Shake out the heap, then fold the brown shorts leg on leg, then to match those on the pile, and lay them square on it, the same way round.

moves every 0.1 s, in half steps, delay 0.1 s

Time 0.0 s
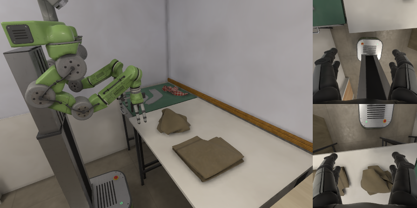C526 R470621461500600500462500593126t518426647i518574647m482574647r482426647e408586424 L435621513500600500538500407126t518574647i518426647m482426647r482574647e363586517

hold
B503498501
B510492503
R502500500 L502500500 B519483505
B529475508
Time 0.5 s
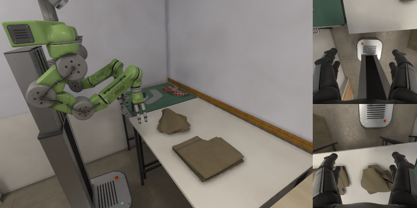C526 R472620461501600500462500592126t518426647i518574647m482574647r482426647e411586424 L436621513500600500538500408126t518574647i518426647m482426647r482574647e365586517

B537470510
B543465512
B546461513
B548460514
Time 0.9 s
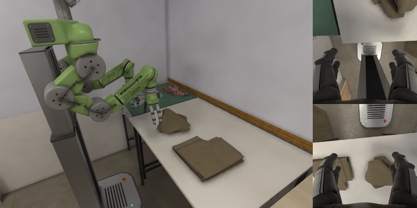C526 R494621458500600500459500591126t518426647i518574647m482574647r482426647e431586419 L457621508500600500541500409126t518574647i518426647m482426647r482574647e383586510

B548461514
B545463513
B540466511
B534472509
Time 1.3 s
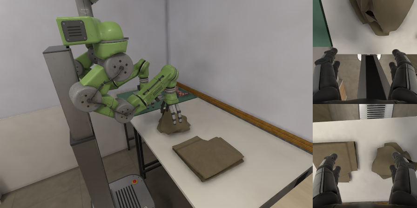C526 R520621455500600500455500589126t518426647i518574647m482574647r482426647e458586414 L481621503499600500545500411126t518574647i518426647m482426647r482574647e406586503

B526478507
B517486505
B507494502
hold
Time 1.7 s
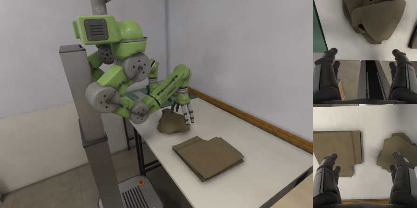C526 R533622453499600500454500589126t518426647i518574647m482574647r482426647e474586411 L493622501499600500546501411126t518574647i518426647m482426647r482574647e420585499

hold
hold
hold
hold
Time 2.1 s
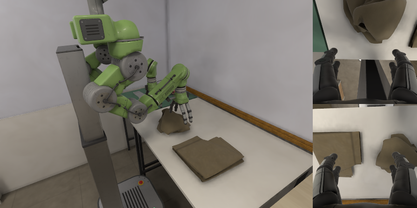C526 R531621454500600500454500589126t518426647i518574647m482574647r482426647e474586411 L491621502500600500546500411126t518574647i518426647m482426647r482574647e420586499

hold
hold
hold
hold
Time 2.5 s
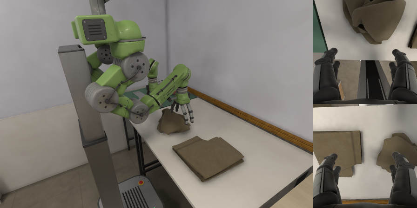C526 R533621454500600500454500589126t518426647i518574647m482574647r482426647e475586411 L493621501500600500546500411126t518574647i518426647m482426647r482574647e420586499

R501498506500494500500t500505500i500495500m500495500r500505500 L503500506500498500500t500495500i500505500m500505500r500495500
R507500511500488500500t500510500i500490500m500490500r500510500 L513500510498496500500t500489500i500511500m500511500r500489500
R512500517502486500500t500511500i500489500m500489500r500511500 L520500514498496502500t500488500i500512500m500512500r500488500
R514500518502484500500t500509500i500489500m500489500r500511500 L520500516498494502500t500491500i500511500m500511500r500489500
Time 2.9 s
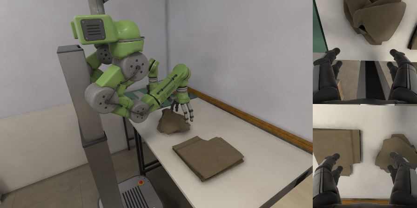C526 R533621455500600500448500586116t518434647i518566647m482566647r482434647e476586412 L494621503499600499548499412115t518566647i518434647m482434647r482566647e422585499

R515502520502480500500t500507500i500489500m500489500r500511500 L522502517498492500500t500494500i500511500m500511500r500489500
R515500522502478500500t500505500i500489500m500489500r500511500 L525502519498492500500t500495500i500511500m500511500r500489500
R516500526502476500500t500505500i500489500m500489500r500511500 L525504523498492500500t500495500i500511500m500511500r500489500
R518500528502476498500t500506500i500489500m500489500r500511500 L529504524498492500500t500493500i500511500m500511500r500489500
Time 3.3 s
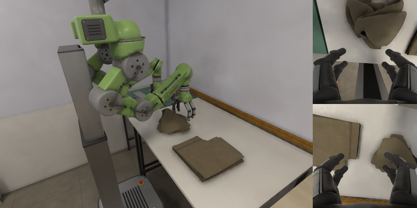C526 R537621460499600501436499577093t518443647i518552647m482552647r482448647e480586415 L499622507498600497553499415092t518556647i518448647m482448647r482552647e428585499

R518502530502474498500t500508500i500496500m500496500r500504500 L531504524498492502500t500492500i500510500m500510500r500490500
R518504530502470500500t500509500i500496500m500496500r500504500e525510521 L534502526498490502500t500492500i500505500m500505500r500495500
R520506530502468500500t500506500i500500499m500500499r500500499 L536502528498490502500t500491500i500504500m500504500r500496500
R520504532504470499500i500488499m500488499r500512499 L536502530496490502500t500500499i500501500m500501500r500499500
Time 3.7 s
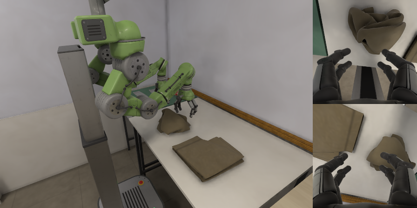C526 R541623467499600502421498561076t518453647i518545647m482545647r482455647e485587419 L507623513496600495559498419073t518547647i518458647m482458647r482542647e437585501

R521504534504468499500t500499500i500498500m500498500r500502500 L538502529496488502500t500496499i500513498m500513498r500487498
R521506534504466498500t500500499i500499500m500499500r500501500 L538506529498488502500t500498500i500501500m500501500r500499500
R519508534504466498500t500503499i500504500m500504500r500496500 L538508529498488502500t500498500i500499500m500499500r500501500
R519508534502468500500t500503500e523494521 L538508529496490501500t500497501i500495501m500495501r500505501
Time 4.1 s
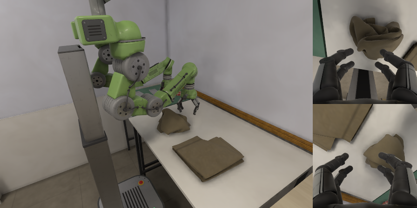C526 R546624475499600504408498539071t518454647i518541647m482541647r482459647e491587425 L516625520493599492566498425063t518543646i518464646m482464646r482536646e447584504

R520508532502468500500e523490521 L540510527496490501500t500497500
R520508532504468498500 L540512527498488502500t500498500r500501500e545496520
R518512532506470497500 L540514527495488505500e548486524
R518514530506472499500 L538516527491490507500
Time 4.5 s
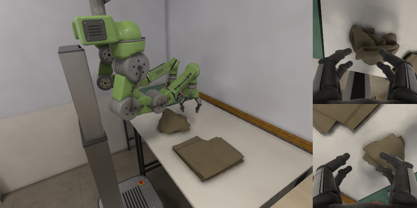C526 R551626483498600505401497515070t518457647i518543646m482543646r482457646e496586430 L525627526491599488572498431064t518540647i518460647m482460647r482540647e458583509

R516518528506472499500 L538522525489492509500
R516520526508474499500 L538526525489492509500e557484533
R515524524508476499500e509506505 L535530524489492507500e553486531
R513526523506478497500 L531532522489490507500
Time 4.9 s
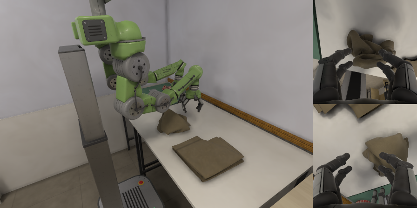C526 R555631489496600508400497495070t518457647i518543646m482543646r482457646e500587434 L533633532484596478576498435064t518540647i518460647m482460647r482540647e471579515

R511526521506480497500 L529532518491492507500
R509524519506482499500 L526532517491494507500
R508522517504484499500 L524530515493494505500
R508520515504486499500 L522526513495494505500
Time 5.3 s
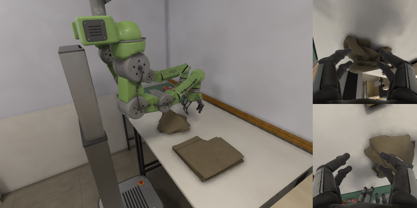C526 R558637494495599511402498479070t518457647i518543646m482543646r482457646e503588436 L540640536478593469580499440064t518540647i518460647m482460647r482540647e482578522

R506518511504488499500 L520522512494494503500
R505514507504490498500 L515518508494496503500
R502508504 L506510503
R498502500502498500500
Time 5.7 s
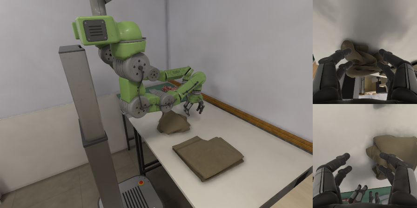C526 R559641497495599513404499471070t518457647i518543646m482543646r482457646e505589438 L544645539476590464582500443064t518540647i518460647m482460647r482540647e489577527

Re507512505
L496498499
hold
hold
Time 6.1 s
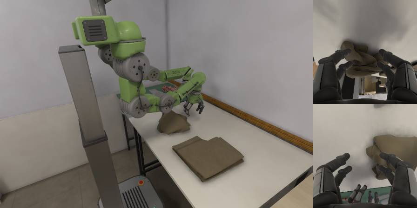C526 R559641497495599513404499470070t518457647i518543646m482543646r482457646e505590438 L544645539476591465582499443064t518540647i518460647m482460647r482540647e490577528

R500498500
hold
L496496497
hold
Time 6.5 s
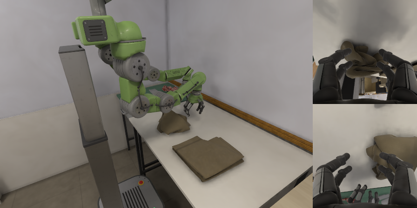C526 R559641497495599513404499471070t518457647i518543646m482543646r482457646e505590438 L544645539476591465582499443064t518540647i518460647m482460647r482540647e489577528

hold
hold
L499504494500504500500t500497500i500503500m500503500r500497500
L500512488500510500500t500492500i500505500m500505500r500495500
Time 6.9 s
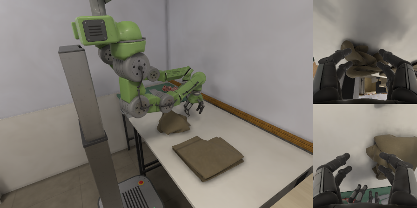C526 R559641497495599513404499471070t518457647i518543646m482543646r482457646e505590438 L544645538476591465582499443064t518540647i518460647m482460647r482540647e489577527

L502516482500516500500t500495500r500495500
L501520478500520502500t500495500i500505500m500505500r500495500
L499522476500522502500t500496500i500506500m500506500r500495500
L499524476500524500500i500505499m500505499r500496499
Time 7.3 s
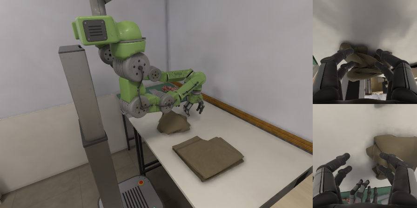C526 R559641497495599513404499471070t518457647i518543646m482543646r482457646e505590438 L544649535471590468574500432051t518533647i518466647m482466647r482534647e492577526

L497526476500526500500t500488497i500517496m500517496r500483496
L495528478498528502500t500497499i500504499m500504499r500496499
L493530481498530502500t500502501i500497501m500497501r500502501
L494528483500528500500
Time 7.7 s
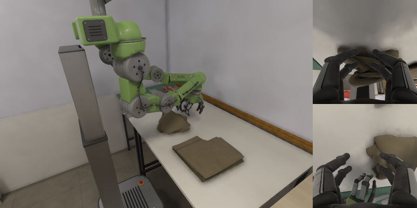C526 R559641497495599513404499471070t518457647i518543646m482543646r482457646e505590438 L544656530463589474558500419034t518526645i518476645m482476645r482524645e496576523

L492526487500518500500t500503501
L489526491500510500500
L485524494
L485522494
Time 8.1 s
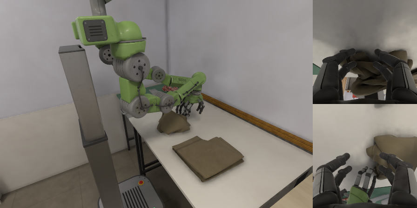C526 R559641497495599513404499471070t518457647i518543646m482543646r482457646e505590438 L542662528459589478547500412044t518530647i518470647m482470647r482529646e499577521

L487520494
L487516494
L489512495
L487514494
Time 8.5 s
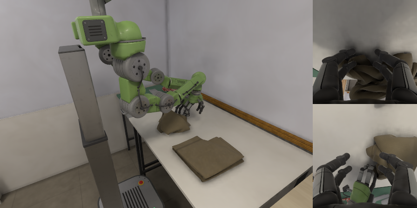C526 R559641497495599513404499470070t518457647i518543646m482543646r482457646e505590438 L541666527460589479548500412044t518530647i518470646m482470647r482529646e497580520

L487516496
hold
Li500501501
hold
R500500500 Li500502501
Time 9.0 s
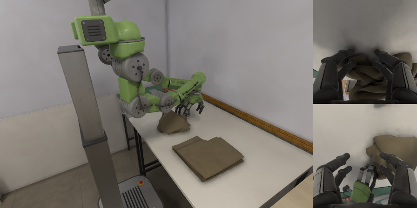C526 R559641497495599513404499470070t518457647i518543646m482543646r482457646e505590438 L541666527461590479548500412044t518529646i518469646m482470647r482529646e497581519

L490510497502502498500e477528493
Re502508502 L490504497503502492500t501502501e460544485
L494498497506502485500
L496492497508502483500i500502501
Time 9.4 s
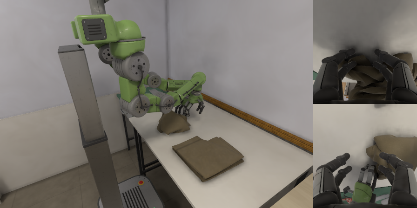C526 R559641497495599514404499470070t518457647i518543646m482543646r482457646e505591438 L541666527466592482547500412044t519530647i518470646m482470647r482529646e492586518

L498488496510502481500i500501501
L498488496511502476500t500499500i500499500
L496492497513502474500
L494496497513502474500
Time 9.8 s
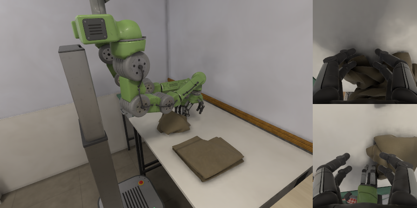C526 R559641497495599513404499470070t518457647i518543646m482543646r482457646e505591438 L541664527481598490546500411044t519531647i518471647m482470647r482529646e480595513

L494500497511502476500
L492502497511502478500
L494502497510502483500
L494502497506500487500
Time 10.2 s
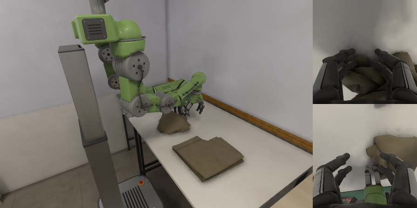C526 R559641497495599513404499470070t518457647i518543646m482543646r482457646e505591438 L540664526499600499545500410044t519530647i518470647m482470647r482529646e467602509

hold
L498498498502500498500
hold
hold
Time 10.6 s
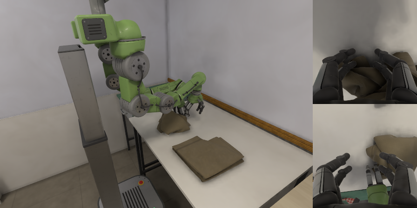C526 R559641497495599513404499470070t518457647i518543646m482543646r482457646e505591438 L540664526503600502545500410044t519530647i518470647m482470647r482530646e463605507

L498500500
L496506499
L494508499
L494506499
L494506499
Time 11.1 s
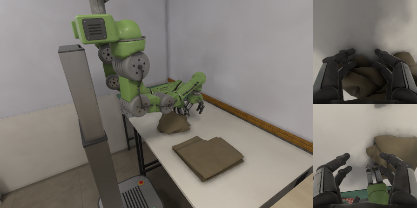C526 R559641497495599513404499470070t518457647i518543646m482543646r482457646e505591438 L540665526503600502544500410044t519530647i518470647m482470647r482530646e463605507

L494504499
L496502499
L498502498
L498502498
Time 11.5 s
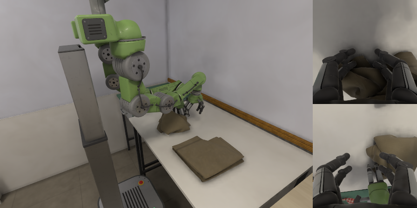C526 R559641497495599513404499470070t518457647i518543646m482543646r482457646e505591438 L539666526503600502545500410044t519530647i518470647m482470647r482530646e462605507

hold
L498502498
hold
L498502500
L498504500
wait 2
Lt499496499i500504499m500502500r500497500
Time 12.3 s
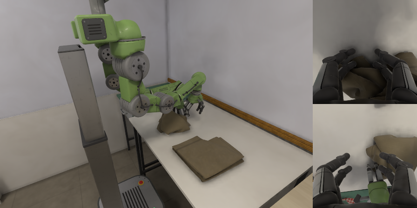C526 R559641497495599513404499470070t518457647i518543646m482543646r482457646e505591438 L539667526503600502545500410044t519530647i518470647m482470646r482530646e462606507

Lt499494499i500506499m500505500r500495500
Lt500494500i500505500
Lt500495500i500504500r500495500
Lt500495500i500504500m500504500r500495500
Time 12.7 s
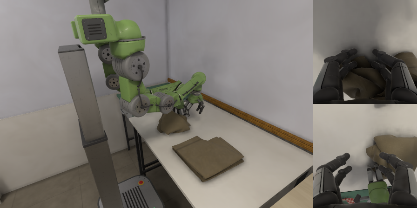C526 R559641497495599513404499470070t518457647i518543646m482543646r482457646e505591438 L539667526503600502545501410034t518525646i518474646m482472646r482526646e462606507

L498502498t500495500i500505500m500504500r500495500
Lt500495500r500495500
Lt500495500i500504500m500504500r500495500
Lt500495500i500504500m500504501r500495500
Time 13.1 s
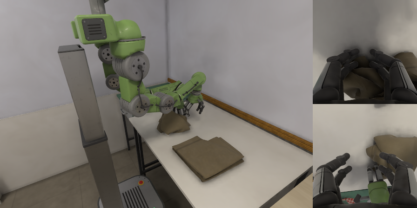C526 R559641497495599513404499470070t518457647i518543646m482543646r482457646e505591438 L539667526503600502545500410022t518518647i518480646m482475646r482520647e462606507

Lt500495500i500504500r500495500
Lt500495500i500504500m500504500r500495500
Lt500495500i500504500m500505500r500495500
Lt500495500i500504500m500505500r500495500
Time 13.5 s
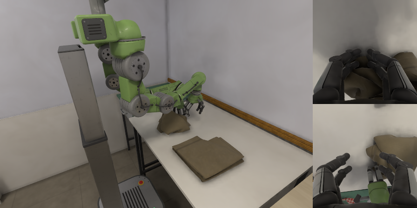C526 R559641497495599513404499470070t518457647i518543646m482543646r482457646e505591438 L539667526503600502545500410011t518511647i518484646m482478646r482514647e462606507

Lt500495500i500504500r500494500
Lt500495500i500505500m500504500r500494500
Lt500495500i500505500m500505500r500494499
Lt500495500i500505500r500493499
